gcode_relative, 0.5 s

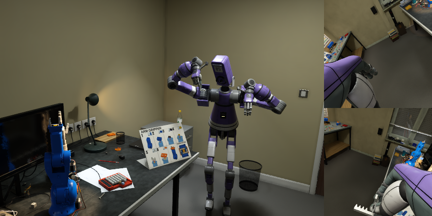R 394 -183 589, 9 33 -94, 97 -26 0, 1, tips 15 35 125, 16 58 126, 7 44 68, -10 41 61. L 431 172 422, 0 0 -100, -100 0 0, 96, tips 15 12 123, 21 -106 124, 4 -106 125, -13 -107 122. Base. Camera 2466 65 908, -94 -25 -23, -26 97 1

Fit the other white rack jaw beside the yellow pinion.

T1 G91 G1 X0.0 Y0.0 Z0.0 A0.0 B0.0 C0.0 S0.0
M100 (base) 125.5 81.4 8.3
